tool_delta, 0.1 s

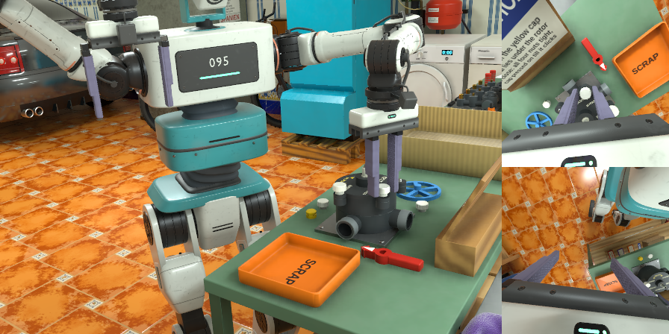R -247 220 1021, 0 100 0, 92 0 40, 128. L 234 413 977, 0 100 0, -92 0 -40, 35. Camera 528, -2 34 94, 100 7 0

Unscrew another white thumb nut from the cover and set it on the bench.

R500500500500500500500 L500500500500500522465
